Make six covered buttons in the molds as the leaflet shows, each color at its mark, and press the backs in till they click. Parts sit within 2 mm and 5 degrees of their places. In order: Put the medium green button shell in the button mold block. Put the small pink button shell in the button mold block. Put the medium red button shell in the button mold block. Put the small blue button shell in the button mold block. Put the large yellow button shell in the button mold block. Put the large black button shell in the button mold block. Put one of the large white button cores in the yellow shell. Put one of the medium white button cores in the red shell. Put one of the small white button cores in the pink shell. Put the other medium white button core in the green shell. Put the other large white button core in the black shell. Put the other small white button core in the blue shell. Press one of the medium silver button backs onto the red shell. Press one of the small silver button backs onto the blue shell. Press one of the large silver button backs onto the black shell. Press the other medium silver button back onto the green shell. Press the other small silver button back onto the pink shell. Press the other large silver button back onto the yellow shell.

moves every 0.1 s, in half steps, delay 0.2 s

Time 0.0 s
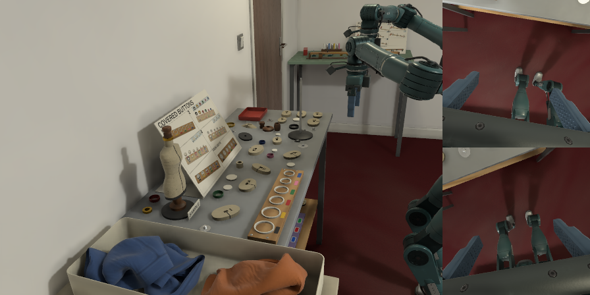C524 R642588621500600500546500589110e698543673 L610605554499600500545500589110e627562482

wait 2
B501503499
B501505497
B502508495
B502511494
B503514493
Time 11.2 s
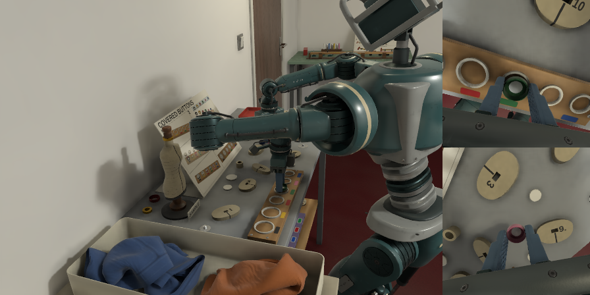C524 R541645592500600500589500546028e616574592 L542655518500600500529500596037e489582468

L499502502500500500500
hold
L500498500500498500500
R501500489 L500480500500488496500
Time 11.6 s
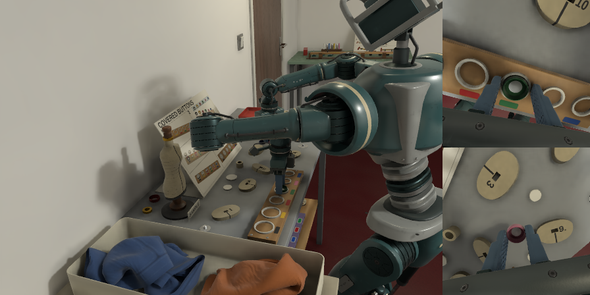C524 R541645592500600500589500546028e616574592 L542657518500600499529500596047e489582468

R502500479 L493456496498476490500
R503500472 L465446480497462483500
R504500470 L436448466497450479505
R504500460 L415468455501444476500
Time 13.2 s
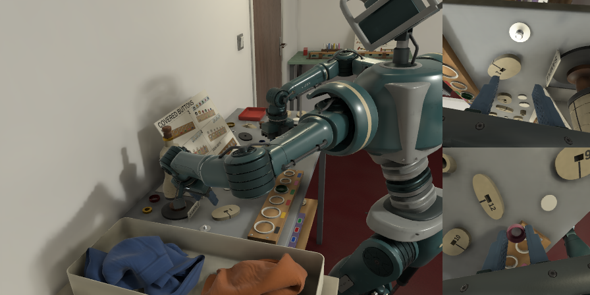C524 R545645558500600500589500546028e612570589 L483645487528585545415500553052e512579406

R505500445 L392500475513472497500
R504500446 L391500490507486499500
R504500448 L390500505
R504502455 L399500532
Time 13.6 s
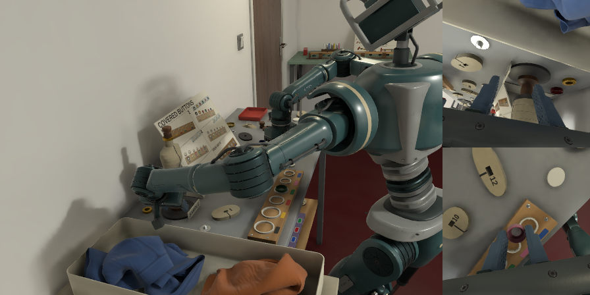C524 R546645545500600500589500546028e608569585 L457645479515576563403500524052e511579407

R504502466 L411502556
R504502470 L432502582
R503502472 L452504597e454502611
R502502483 L474510588
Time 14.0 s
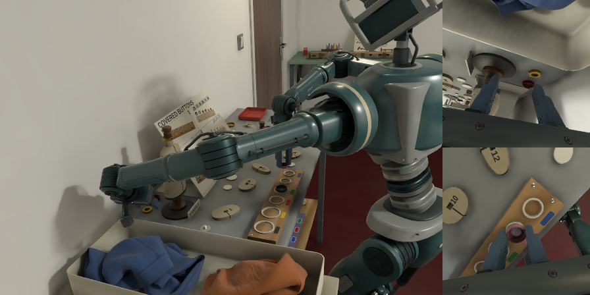C524 R547645537500600500589500546028e605569582 L438645484515576563403500523052e497579426

R501500494 L488510568500500500500
L499510538
hold
hold
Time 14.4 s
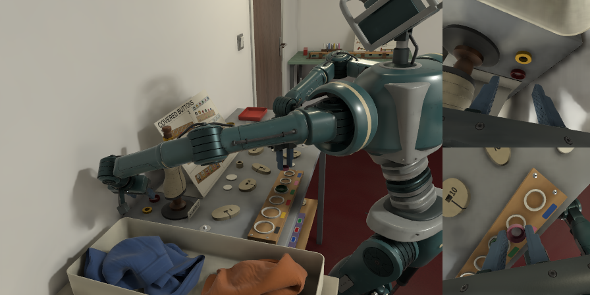C524 R548645533500600500589500546028e603569580 L431646502515577563403500523052e490580445

hold
L501512521507500499500
L503524539514500498500
L507534557511500496500
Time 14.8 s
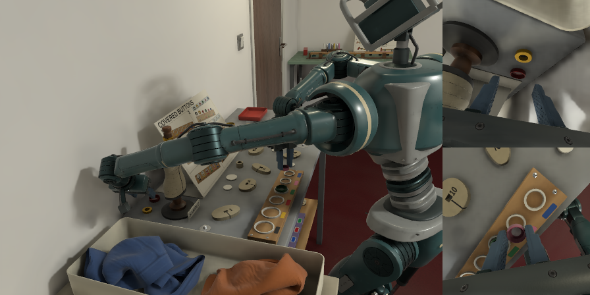C524 R548645533500600500589500546028e603569581 L431646503515576563403500523052e490580446

R500506500 L509534563
R501532494 L510536561
R501556489 L511538550
R500550491 L508538533
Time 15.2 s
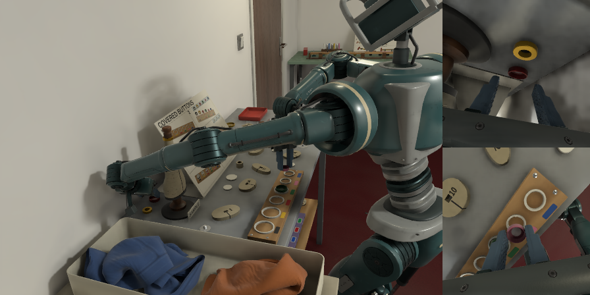C524 R547646533500600500589500546028e603570581 L432653515516572567403500523052e489586454

R500530496 L505532521
R500516500 L502520510
R502512501 L502510505
L500504500
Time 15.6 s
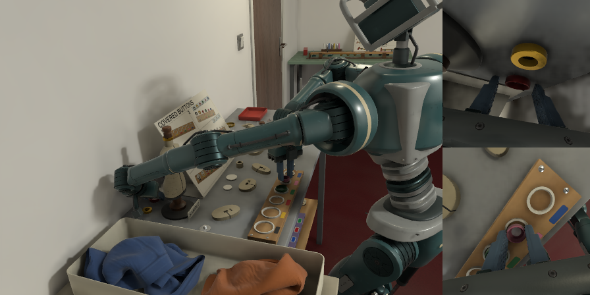C524 R548655531500600500589500546028e601575579 L434660522516572567403500523052e490591461

R500502500
hold
R498500499500500500510 L500504500500500500460
L500504500500500500460
L502504501498500499460
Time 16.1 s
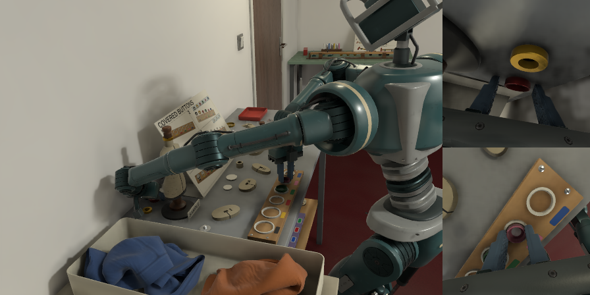C524 R548656532500600500589500546028e601576579 L434661522516572568403500523052e490592462

L504504500498502499460
hold
L503504499499500497500
R500498500 L503502499
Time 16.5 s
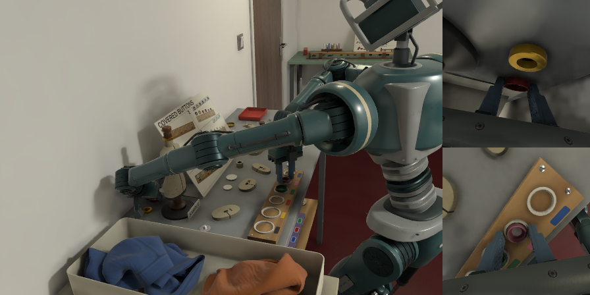C524 R548656531500600500589500546038e601576579 L433661522515572568403499522037e490592462

R500490500 L502490496
R501480503 L500476491
R502474501 L494456477
R504474502 L490446462
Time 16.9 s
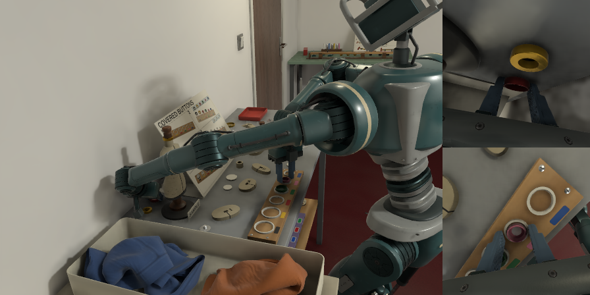C524 R548656531500600500589500546038e601575579 L434660522516572568403500523037e490591461

R511472510 L487448440
R521470520 L487458424500502500500
R528470525 L493468411
R530472526500500500505 L501478409
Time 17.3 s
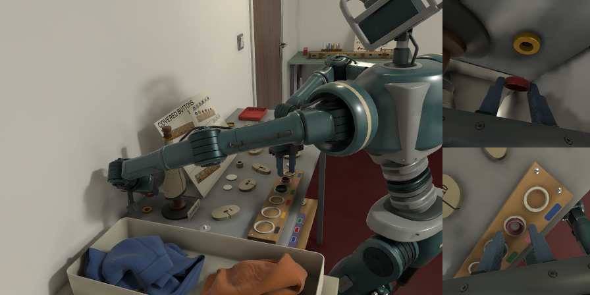C524 R549650532500600500589500546038e603572581 L432651514516572568403500523037e489585453

R533478528 L504484421502506501500
R536488531 L505488436500512500500
R538494535 L520484434500518500500
R538494535e538482523 L539480421500522500500
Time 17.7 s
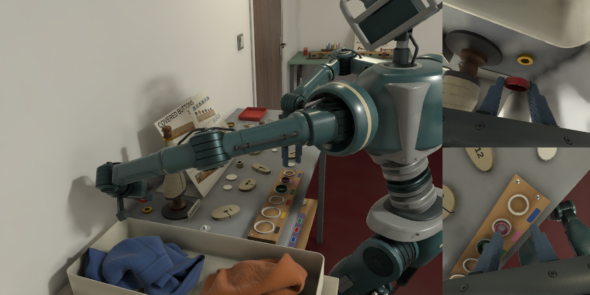C524 R555644538500600500589500546043e610568587 L432645496517572568403500524037e491582441

R540492531e541484525 L565478423500522500500
R538492530e540488522 L584482439500520500500
R539496533e544494524 L595488458500518500500
R538496535 L600494470500518500500
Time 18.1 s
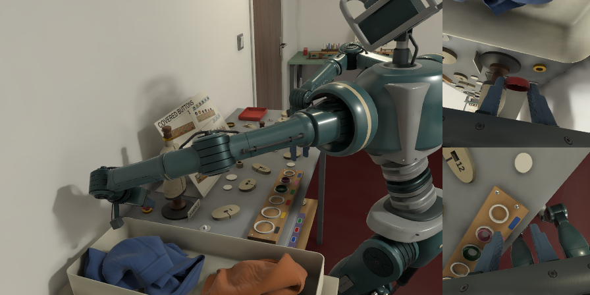C524 R563643545500600500589500546043e618565592 L440642481526572564407500538037e495580430

R538494535 L604498485500518500500e558506428
R538494532 L606500497498518499500e553512439
R538496532 L605502510499520497500
R538496532 L605504519501520498500
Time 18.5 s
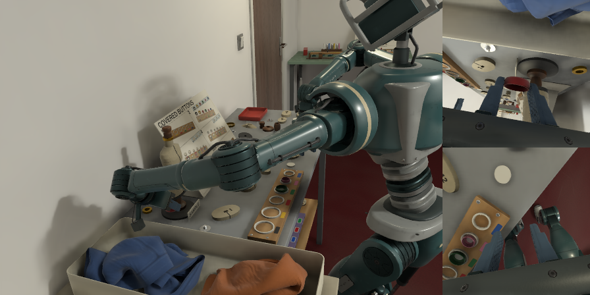C524 R572641552500600500589500546043e628563598 L461640474534572560413499550037e507579411

R530496529 L602506529500522500500
R525496521 L600508537498522499500
R522498518 L598510540498522499500
R519498516 L596510541500522500500e499502502
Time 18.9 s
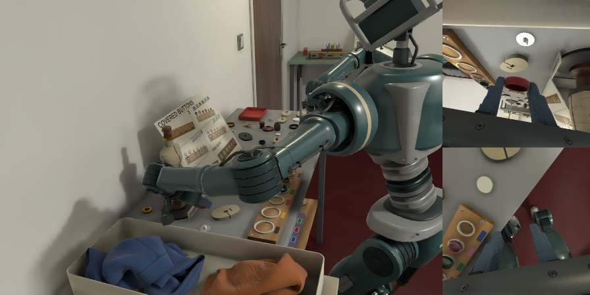C524 R579640559500600500589500546043e638563601 L483641478543572555421499562037e515580403

R513498511 L597510539500522500500e496502504
L597512539501522498500e487500512
L597516539501522498500e482502518
L595516538500522500500
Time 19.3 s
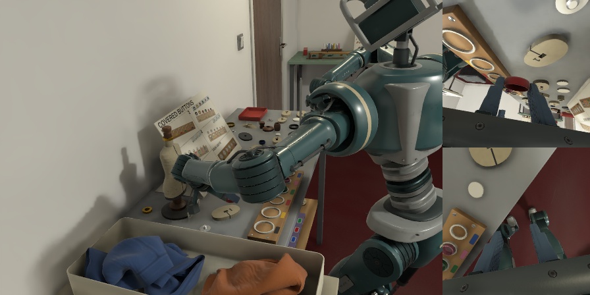C524 R583640562500600500589500546043e644563602 L501643486550572548431500572037e515579403

L578514532500518500500
L557514524500514500500
L530508513
hold
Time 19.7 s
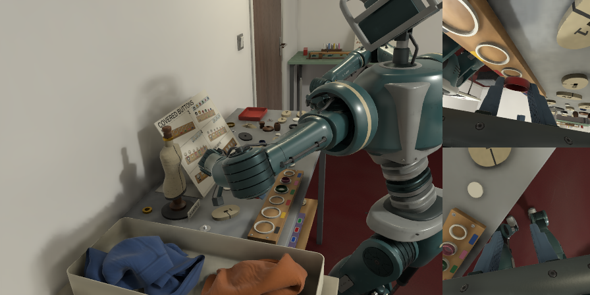C524 R583640562500600500589500546043e644562602 L522646494557572539444500583037e511579407

hold
L500500500
L504500502
L522504513
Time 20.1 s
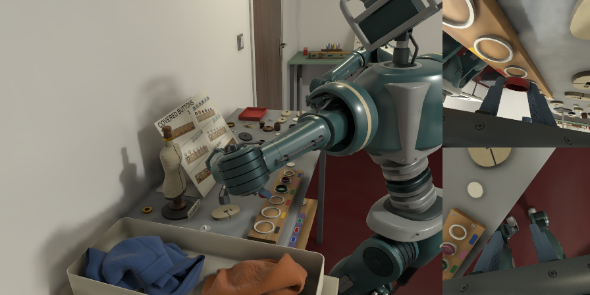C524 R583640562500600500589500546043e644562602 L527647497559572537447500585037e509579409

L539508524
L546516529
L541520525
L526522515500500500500
